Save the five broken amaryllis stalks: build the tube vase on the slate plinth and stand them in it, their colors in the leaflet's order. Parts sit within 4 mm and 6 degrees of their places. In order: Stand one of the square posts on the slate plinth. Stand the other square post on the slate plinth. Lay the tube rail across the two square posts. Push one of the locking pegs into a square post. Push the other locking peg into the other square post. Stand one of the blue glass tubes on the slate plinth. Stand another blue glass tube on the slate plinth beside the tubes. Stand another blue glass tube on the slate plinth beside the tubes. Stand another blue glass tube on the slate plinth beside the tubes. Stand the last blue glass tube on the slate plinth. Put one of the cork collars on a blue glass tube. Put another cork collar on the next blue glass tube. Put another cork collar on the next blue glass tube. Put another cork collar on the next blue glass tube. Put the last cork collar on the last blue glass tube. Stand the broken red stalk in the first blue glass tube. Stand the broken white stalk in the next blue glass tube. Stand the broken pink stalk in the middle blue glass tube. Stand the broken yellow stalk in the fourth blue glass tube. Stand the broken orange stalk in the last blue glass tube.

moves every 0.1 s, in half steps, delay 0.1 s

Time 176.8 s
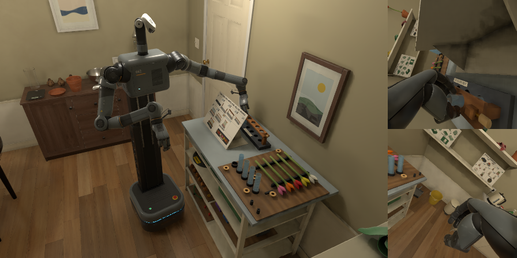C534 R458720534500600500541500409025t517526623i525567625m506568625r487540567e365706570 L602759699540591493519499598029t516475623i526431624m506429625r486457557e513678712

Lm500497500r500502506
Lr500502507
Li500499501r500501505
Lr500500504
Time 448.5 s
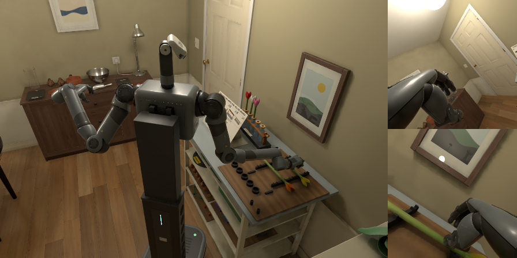C534 R662775554542586530580449533027t517525624i525569625m506569624r487540567e541716514 L337679603515582556480557421045t517484623i526423624m506423624r487459567e378695505

hold
hold
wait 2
R496516496
R493532493
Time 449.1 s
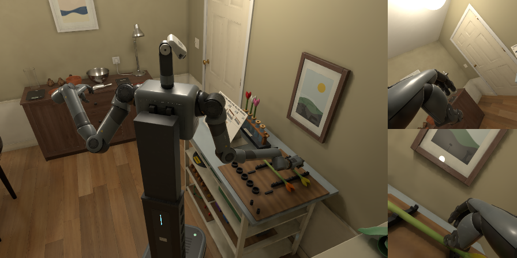C534 R662775554542586530580449533027t517525624i525569625m506569624r487540567e541716514 L336679603515582556480557421045t517484623i526423624m506423624r487459567e378695505

R495538491
R498532496
R498520498
R500506500
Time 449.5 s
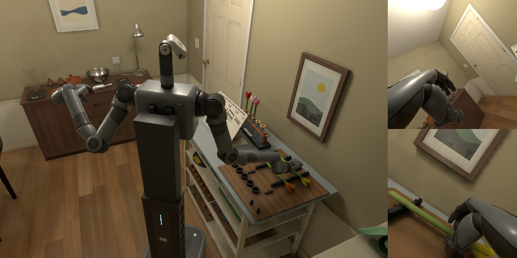C534 R661782553542586529580449533027t517525624i525569625m506569624r487540567e544715509 L336679603515582556480557421045t517484623i526423624m506423624r487459567e378695505

hold
hold
hold
hold
